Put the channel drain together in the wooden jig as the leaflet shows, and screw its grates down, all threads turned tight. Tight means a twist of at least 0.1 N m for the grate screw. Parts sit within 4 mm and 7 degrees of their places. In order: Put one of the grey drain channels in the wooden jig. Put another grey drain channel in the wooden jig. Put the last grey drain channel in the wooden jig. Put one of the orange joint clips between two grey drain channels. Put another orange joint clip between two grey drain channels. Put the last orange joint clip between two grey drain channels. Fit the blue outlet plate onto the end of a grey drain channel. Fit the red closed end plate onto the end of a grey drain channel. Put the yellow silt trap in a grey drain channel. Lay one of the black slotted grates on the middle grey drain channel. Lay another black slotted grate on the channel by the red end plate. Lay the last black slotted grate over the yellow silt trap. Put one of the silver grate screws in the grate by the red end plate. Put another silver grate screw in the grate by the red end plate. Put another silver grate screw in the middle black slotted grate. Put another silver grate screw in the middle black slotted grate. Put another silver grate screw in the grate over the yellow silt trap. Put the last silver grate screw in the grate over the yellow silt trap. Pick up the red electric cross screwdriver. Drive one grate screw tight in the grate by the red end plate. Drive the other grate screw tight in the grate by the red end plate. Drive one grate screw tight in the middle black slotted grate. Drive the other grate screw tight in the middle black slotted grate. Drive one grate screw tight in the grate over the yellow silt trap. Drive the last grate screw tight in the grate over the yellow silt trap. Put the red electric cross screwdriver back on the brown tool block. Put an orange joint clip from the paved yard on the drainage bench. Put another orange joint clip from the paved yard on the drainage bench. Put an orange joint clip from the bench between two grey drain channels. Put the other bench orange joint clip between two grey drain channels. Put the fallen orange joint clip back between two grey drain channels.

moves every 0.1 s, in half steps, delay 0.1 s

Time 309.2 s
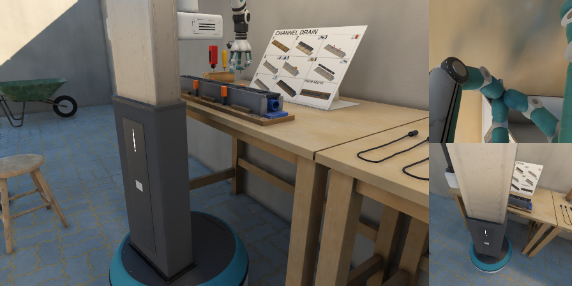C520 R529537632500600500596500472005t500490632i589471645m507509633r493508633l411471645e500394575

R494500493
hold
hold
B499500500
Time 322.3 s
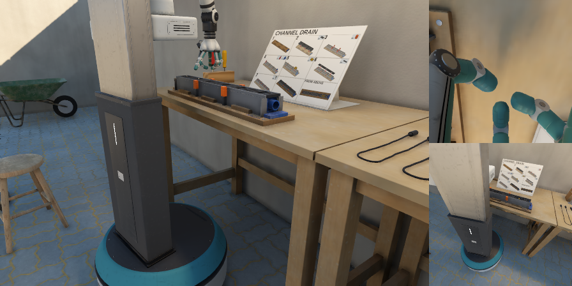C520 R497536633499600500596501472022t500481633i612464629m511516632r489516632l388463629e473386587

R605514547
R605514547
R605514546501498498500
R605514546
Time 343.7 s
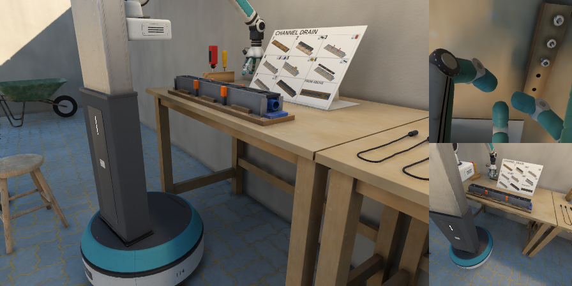C520 R555546661499600499595501469022t500481632i611464631m511516633r489515633l387464629e485426615

R535504539501494498500
R520500522
R506498509502498500500
hold
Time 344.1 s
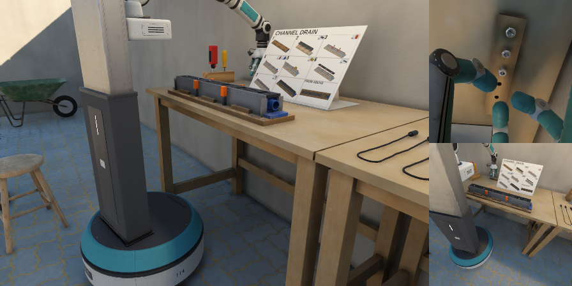C520 R563547670500600499597500474022t500481632i611464631m511516633r489515633l387464629e488441617

R498498500
hold
hold
R496498499
R495498497
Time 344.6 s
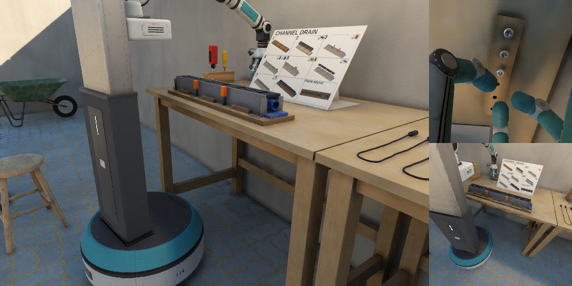C520 R563547670500600500597500474022t500481632i611464631m511516633r489515633l387464629e488441617

hold
hold
R496520501
R496542501
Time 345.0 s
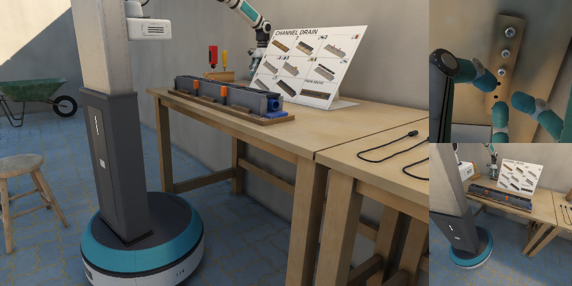C520 R563547670500600500597500474022t500481632i611464631m511516633r489515633l387464629e488440617

R498548500
R500536500
R498520500
R496506501
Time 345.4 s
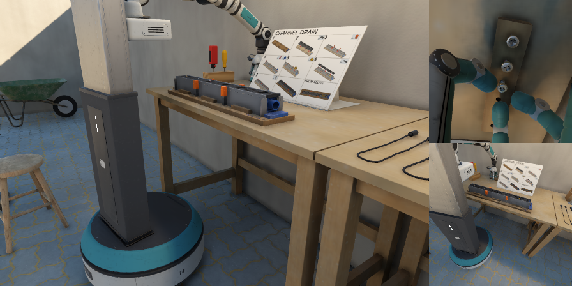C520 R563556670499600500597501474022t500481632i611464631m511516633r489515633l387464629e488449618

hold
hold
Rt500502500m499499500r501499500
Rt500505500m497496500r503496500
hold
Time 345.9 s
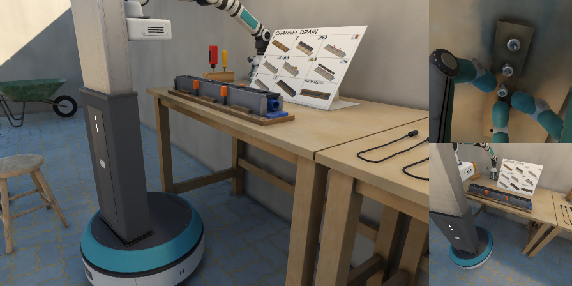C520 R563557670500600500597500474021t500482632i611464631m511515633r489515633l387464629e488448618

Rt500505500m497496500r503496500
Rt500505500m497496500r503496500
Rt500505500m497496500r503496500
Rt500505500m497496500r503496500
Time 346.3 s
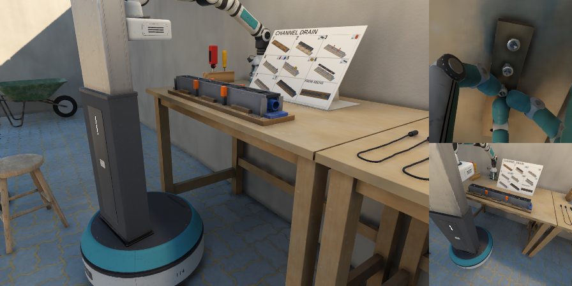C520 R563557670500600500597500474008t500489633i611464631m508510633r493510633l387464629e488448618

Rt500501500r503495499
Rt500501499i501500499m499498498r501498498l501500501
Rt500503496i499500501m498497496r502498496l505501504
Ri497501502r502499497l506502505
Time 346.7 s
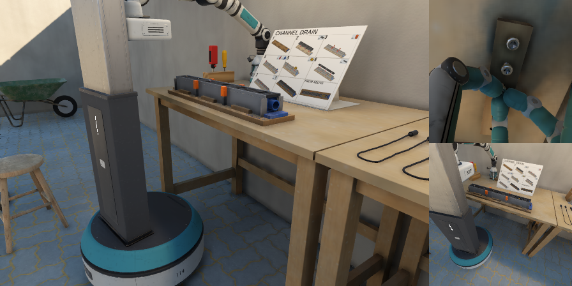C520 R563556670500600500597500474004t500490633i611464631m507508634r493507633l387464629e488448618

Rt500505497i496501503m497496497r503497497l506502505
Ri495502504m496496497l506502505
Rt500506497i494502505m496495497r504496497l506502505
Rt500506496i494502505l506502504
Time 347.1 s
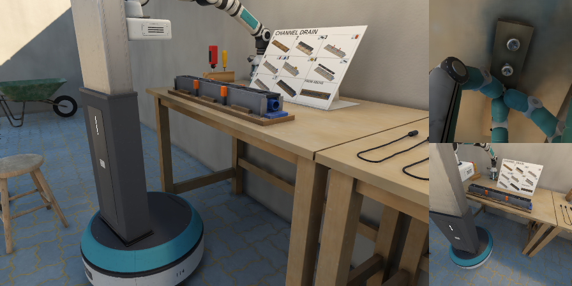C520 R563557670500600500597500474005t500490633i606466635m507509633r493508633l395466636e488448618

Ri494502504l506502504
R498498500i494502504m496495496l506502504
R498494500i495501503r504496496l507502504
R498490500i494502503l507502504
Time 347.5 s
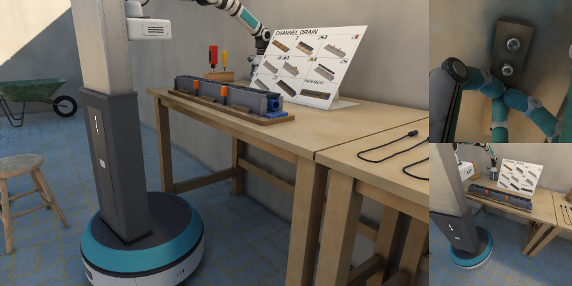C520 R563556670500600500597500474005t500490633i599468640m507509633r493508633l401468640e488448618

R498484500t500506495l506502503
R498480500i495502502l505502503
R498476500i495502502
R498464500
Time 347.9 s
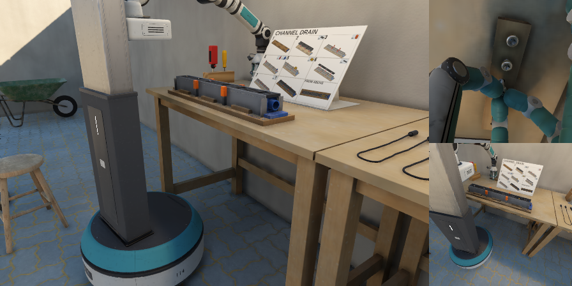C520 R563553670500600500597500474005t500490633i592470643m507509633r493508633l409470644e488444618

R495450497
R485428481500502498500
R471418460500504500500
R457424439500506500500
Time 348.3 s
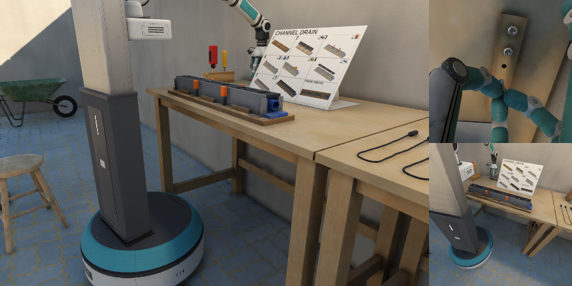C520 R561540667500600500596500473005t500490633i590471644m507509633r493508633l410471645e485427615

R447440423498506500500
R440452412498508500500
R438462404499508502500
R439468398499508502500
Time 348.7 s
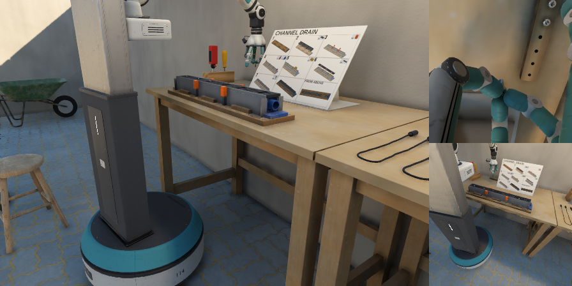C520 R549528649501600500595499468005t500490633i590471644m507509633r493508633l410471645e478403605

R442472395500508500500
R446476394500506500500
R451480391499504502500
R459482389
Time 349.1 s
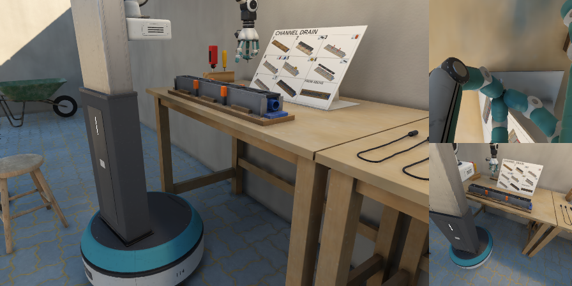C520 R537522626501600501593500464005t500490633i590471644m507509633r493508633l410471645e469387592

R467486387498502500500
R470488384
R470492384498498500500
R470494384
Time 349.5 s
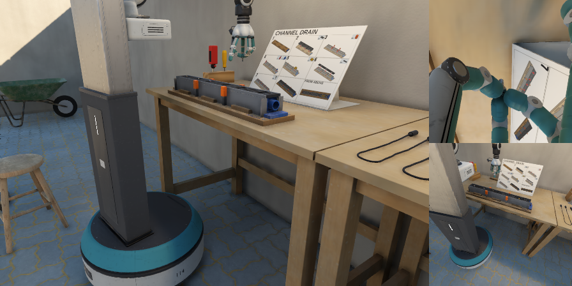C520 R529519600501600501593500463005t500490633i590471644m507509633r493508633l410471645e463379580

R468496384498496500500
R469498386498496500500
R467500387498496500500m497495497r505496495
R464502385498496500500
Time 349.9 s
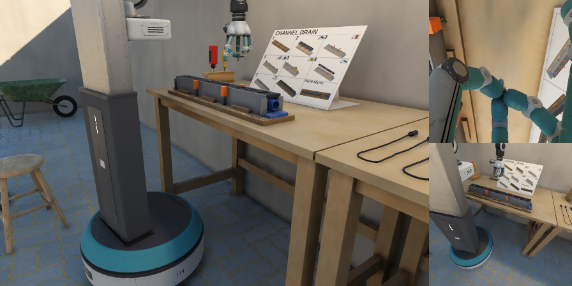C520 R522518574501600501594500465005t500490633i590471644m507509633r493508633l410471645e458375568

R463508386498494500500
R465516387498494500500
R466524391496496501500
R469540405496496501500m495496495
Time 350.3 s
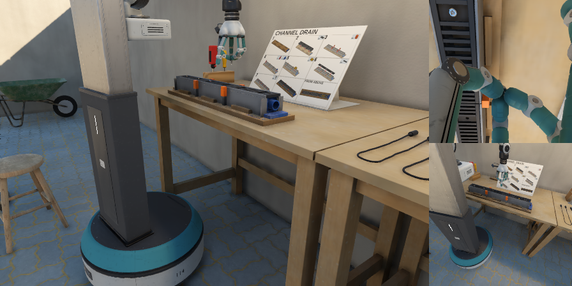C520 R514520548501600501595500469005t500491633i590471644m508508634r494508633l410471645e456375558

R474558422498496500500
R483560451
R495550481498498500500
R500530498
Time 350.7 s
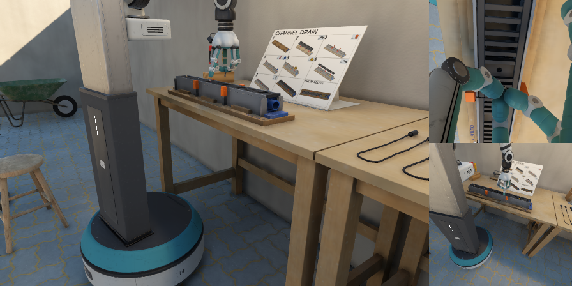C520 R509531534500600501596500471005t500491633i589471644m508509634r494508633l410471645e461379551

hold
hold
hold
hold
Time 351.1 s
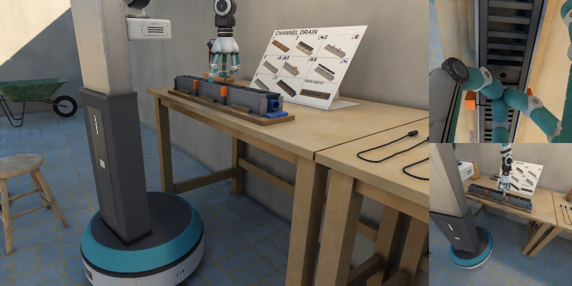C520 R509534533500600500596500472005t500491633i589471644m508509634r494508633l410471645e464381550

hold
R503500505
hold
hold
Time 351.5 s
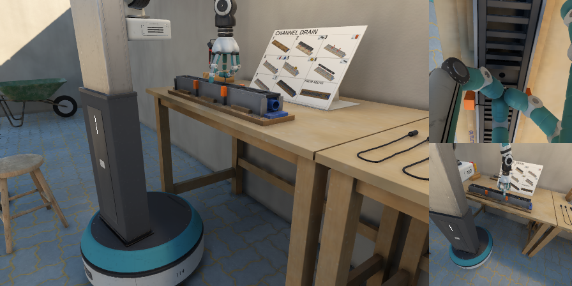C520 R509534534500600500596500472005t500491633i589471644m508509634r494508633l410471645e464381550

hold
R501504504510500491500
R501508504519500485500
R500510500515500488500m494495495r504496496
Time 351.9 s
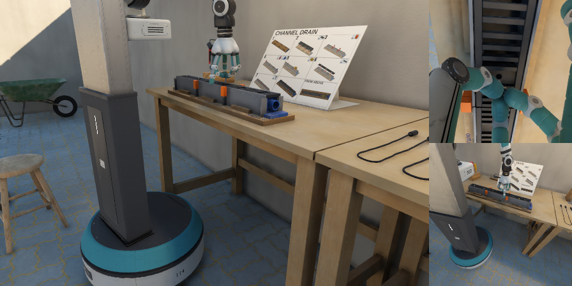C520 R510535534506600507596496471005t500491633i589471644m508509634r494508633l410471645e464381547

R500510500507500494500
R500510502
R500508502
R500508502
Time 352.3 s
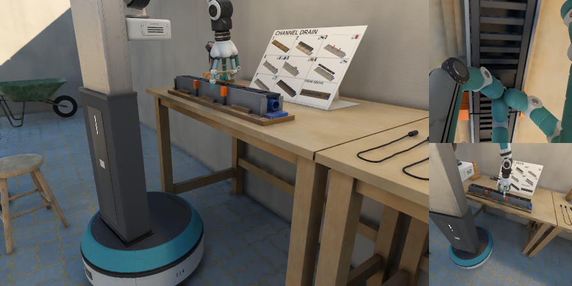C520 R510537534508599510596495471004t500491633i589471644m507509634r494508633l410471645e465383545

R499506504
R499504504
R499504504
R499504502
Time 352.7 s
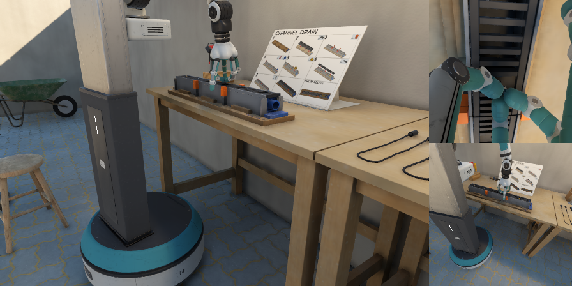C520 R510539534509599510596495471004t500491633i589471644m507509634r494508633l410471645e466383545

R499504502
R499504504
R501504504
hold
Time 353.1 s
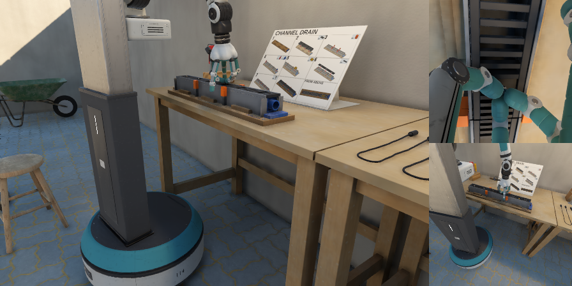C520 R509540534508599510596495471004t500491633i589471644m507509634r494508633l410471645e467384545

hold
hold
R499504502
R500508502t500505496m494495493
R500506502
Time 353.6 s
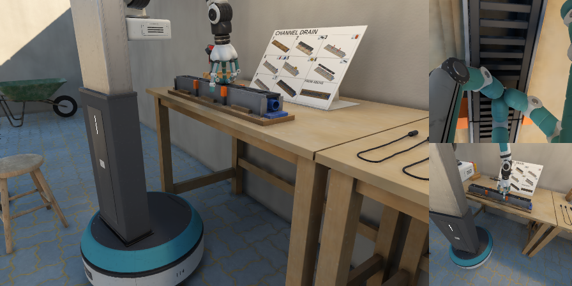C520 R509540534508599510596495471004t500491633i589471644m507509634r494508633l410471645e467384545

R500504502
Rm496494495
hold
Rm497497498
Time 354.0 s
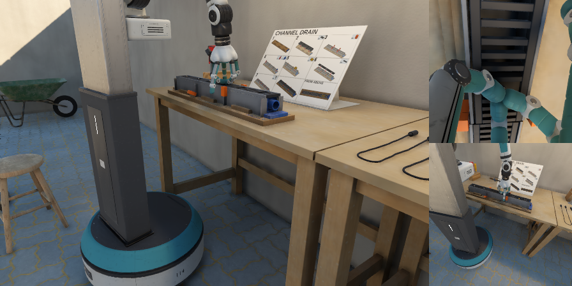C520 R510541534508599510596495471000t500494630i589471644m506506631r494506631l410471645e468385544

Rt500500503i523492485m498500502r502500502l477492484
Rt500502503m496497503r503498503
Rr504497503
R500500502t500501499m497499498r502500499
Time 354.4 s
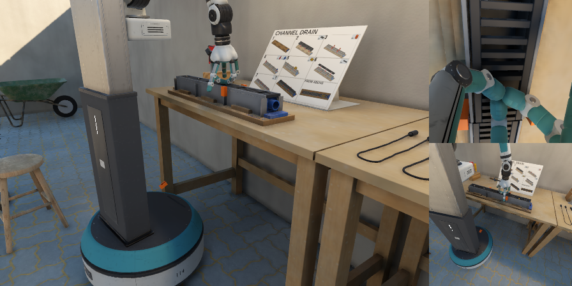C520 R510540534509599510596494471000t500493634i611464631m506505635r494505634l390464631e467385544

Rt500505496i501500499m495497496r504498496l499500499
Rt500507494i496501504m494495494r506496494l504502504
Rt500507495i494502505l506502505
Ri494502505l506502505
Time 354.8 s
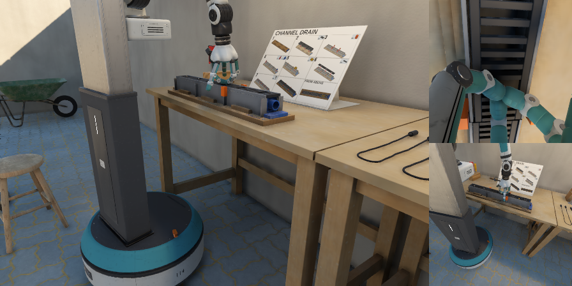C520 R510541534509599510596495471000t500494633i609465633m506505634r494505633l391465633e467385544

Ri494502505l506502505
Rt500506496i494502505m494496496r505496496l506502505
R499502504t500504497m495497497r504498497
Rt500497498i501500499m499502498r500502498l500500499
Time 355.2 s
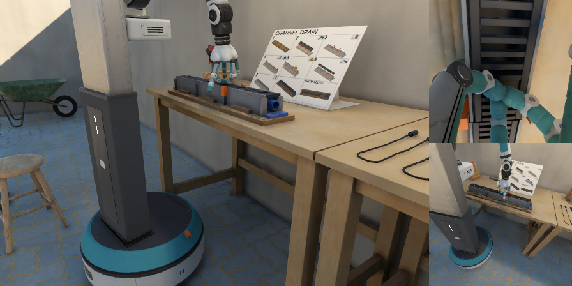C520 R510541534509599510596495471000t500494633i603466638m506505634r494505633l397467638e467385544

Rt500488500i504499496m505509499r495509500l496499497
Rt500489500i506498495m507512500r493512500l489496490
Rt500488501l488496490
R500498502t500493500i506498495m504506500
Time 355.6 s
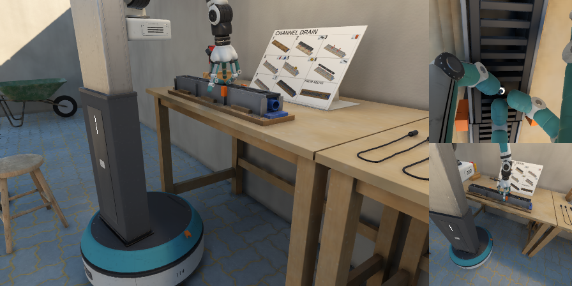C520 R510541534508599510596495471021t500482633i604466637m511515633r488515633l392465634e468385544

R500496502r499503500l494498494
R500492502l497499497
R499488504498500500500i504499497
R499482504493500506500l497499497
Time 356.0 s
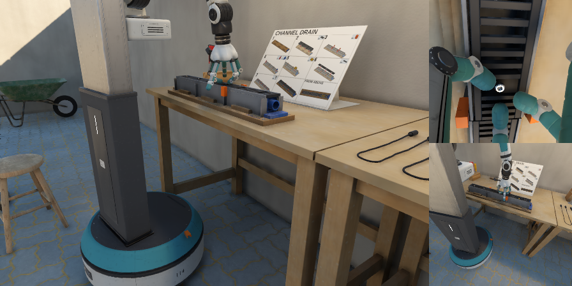C520 R510539534508599510596495471027t500478632i606466635m513517633r487518633l389464631e466384545

R501476504490500509500i504499497
R501476504488500509500i504498496
R501480504490500509500i504498496
R501486504493500506500
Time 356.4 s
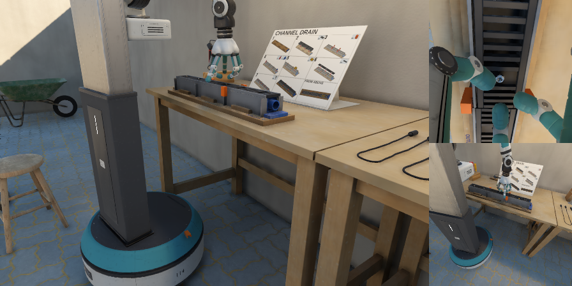C520 R510535534502600503596498472027t500478632i609464632m513517633r487518633l388464630e465382548

R500492502495500503500i504499496
R500496502
hold
hold
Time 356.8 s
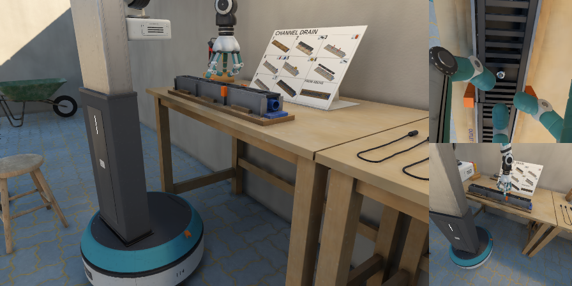C520 R510533534500600500596500472027t500478632i611464631m513517633r487518633l388464630e464381550

R505502526500502500500i502499498m499500500r501499500l499500499
R509502551500506500500t500501500
R514504579500508500500t500503498i501500499m498498498r502498498l501500500
R518504601500508500500t500500501i502500498m500499500r500499500l498499498
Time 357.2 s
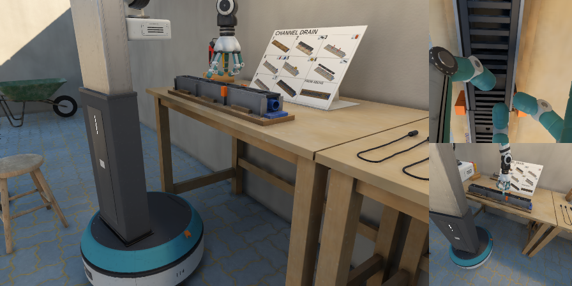C520 R512534543500600500595500468025t500479632i611464631m512517632r488517632l390464632e465381555

R519502615500506500500t500501499i501500499m499498499r501498499l498499498
R520500619500504500500t500503499i499500501m498497499r502497499l500500499
R521498621t500501500i503499497m500500501r500501500l498499498
R522498620502502500500t500502500i502499498m499499500r501499500l498500498
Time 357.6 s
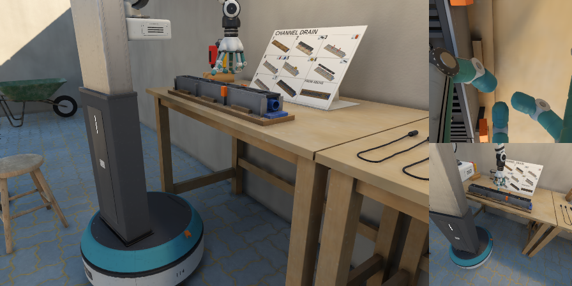C520 R517534569500600499594500465021t500482631i609464632m511515632r489515631l392465633e468382569

R522500620t500499501i504499496m500501501r499501501l496499496
R522500618t500499501l496499496
R524502620
R526506619l496499496
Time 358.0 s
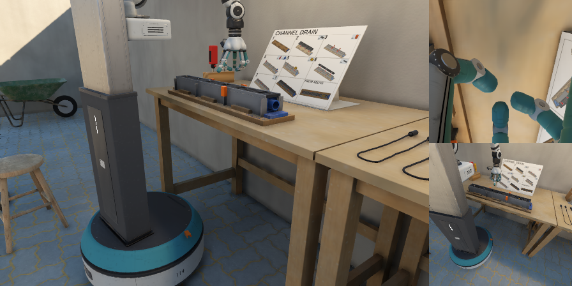C520 R522534595500600499593500464022t500481632i610464631m511516632r489515632l390465632e470385582

R528508617l496499496
R530510616
R532512616
R536514615
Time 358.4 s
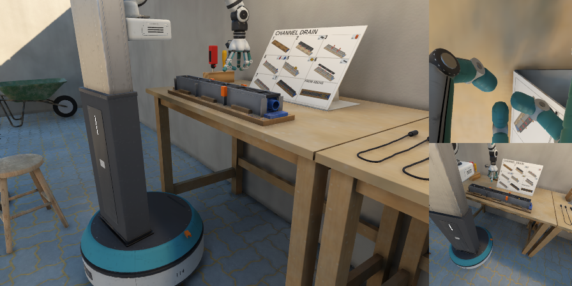C520 R529536621500600499593500464022t500481633i610464631m511516632r488516632l390465632e474392595

R541516611
R544516608
R550518605502496500500
R555520604502494500500
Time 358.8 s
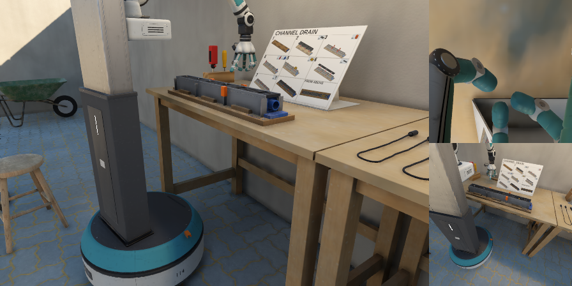C520 R540540645500600500594500465022t500481633i610464631m511516632r488516632l390465632e479405607

R561522600500492500500
R562522598501492498500
R555520587501492498500
R549516578502492500500
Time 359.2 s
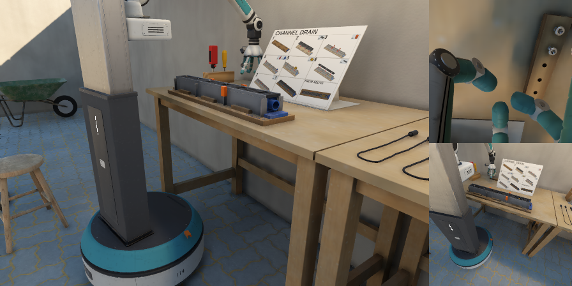C520 R553545665499600499596500471022t500481633i610464631m511516632r488516632l390465632e484426616

R541512562502494500500
R528508544501496498500
R515504527
R505500511501498498500
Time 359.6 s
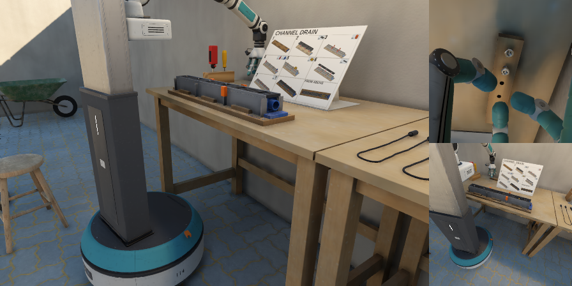C520 R560547676499600499597500474022t500481633i610464631m511516632r488516632l390465632e486442620

hold
hold
hold
hold
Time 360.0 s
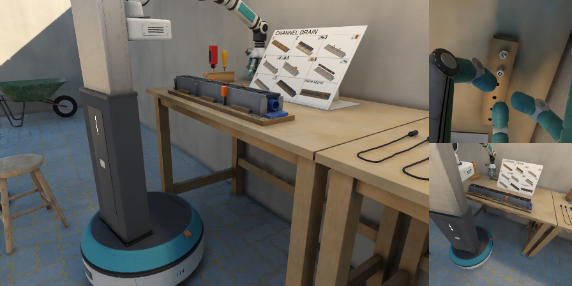C520 R560547676500600500597500474022t500481633i610464631m511516632r488516632l390465632e486442620

hold
R495498497
hold
hold
hold
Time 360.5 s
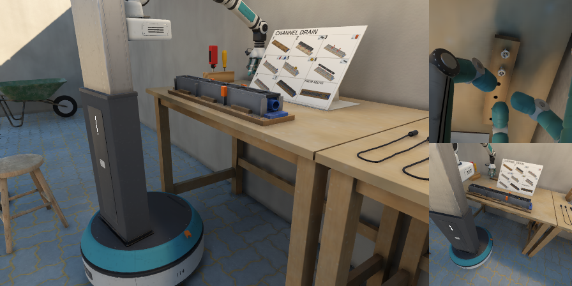C520 R560547675500600500597500474022t500481633i610464631m511516632r488516632l390465632e486441620

R496522501
R496544501
R496548501
R498534500
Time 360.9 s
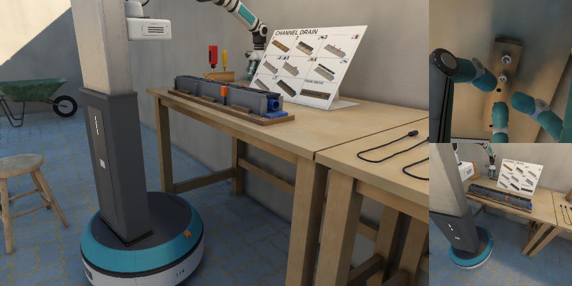C520 R559553675500600500597500474022t500481633i610464631m511516632r488516632l390465632e486447620

R498518500
R498506500
hold
hold
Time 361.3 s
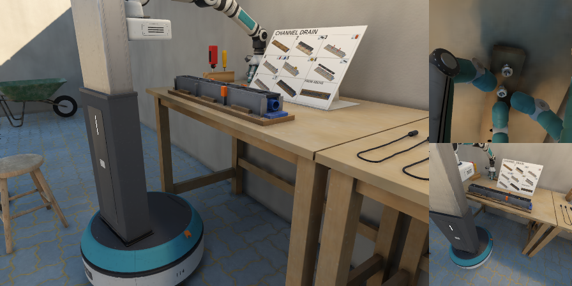C520 R560557676500600500597500474022t500481633i610464631m511516632r488516632l390465632e486450621

Rt500502500i502499498m499499500r501499500l497499497
Rt500505500m498496500r503496500
hold
Rt500505500m497496500r503496500
Rt500505500i502499498m497496500r503496500
Rt500505500m497496500r503496500
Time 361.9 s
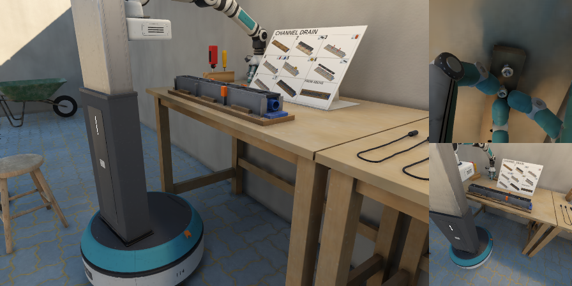C520 R559557675500600500597500474012t500486633i611464631m508512633r491511633l390465632e486450621

Rt500505500m497496500r503496500
Rt500501500m498498500r503496500
Rt500502498m499499498r501499498l498499498
Rt500503496i498501502m498497496r502498496l500499500
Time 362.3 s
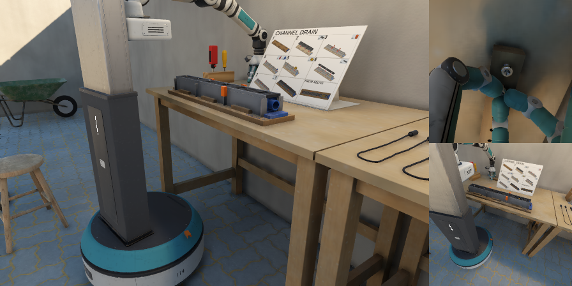C520 R560557676500600500597500474006t500489633i612463630m507509634r493509634l390465632e486449620

Ri496501503l502500502
Rt500504498i495502504m497497498r502498498l503501503
Rt500504498i495502504r503497498l504502503
Rt500505497i497501502m497496497l505502504
